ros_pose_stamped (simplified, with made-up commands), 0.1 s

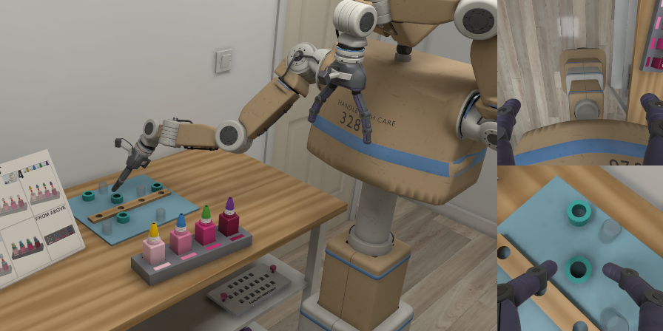R 346 -742 75, 35 -42 -84, -77 -64 0, 49, tips 0 -33 146, 0 33 147. L 280 19 510, 0 0 -100, 0 -100 0, 126, tips 0 75 146, 0 -74 147. Base. Camera 1280 675 973, -66 -61 -44, -70 71 7
right_pose: {position: {x: 0.3455, y: -0.7418, z: 0.0754}, orientation: {x: 0.868, y: -0.408, z: 0.257, w: 0.121}}
right_gripper: {position: 0.0488}
right_thumb: {thumb_x: 0.0000, thumb_y: -0.0329, thumb_z: 0.1461}
right_index: {index_x: 0.0000, index_y: 0.0325, index_z: 0.1466}
left_pose: {position: {x: 0.2801, y: 0.0190, z: 0.5103}, orientation: {x: -1.000, y: 0.000, z: 0.000, w: 0.001}}
left_gripper: {position: 0.1261}
left_thumb: {thumb_x: 0.0000, thumb_y: 0.0746, thumb_z: 0.1460}
left_index: {index_x: 0.0000, index_y: -0.0740, index_z: 0.1466}
base: {forward: 0.0000, left: 0.0000, turn_left: 0.000}

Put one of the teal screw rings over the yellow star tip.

right_pose: {position: {x: 0.3474, y: -0.7417, z: 0.0753}, orientation: {x: 0.868, y: -0.408, z: 0.257, w: 0.121}}
right_gripper: {position: 0.0491}
right_index: {index_x: 0.0000, index_y: 0.0331, index_z: 0.1466}
left_pose: {position: {x: 0.2822, y: 0.0191, z: 0.5093}, orientation: {x: -1.000, y: 0.000, z: 0.001, w: 0.001}}
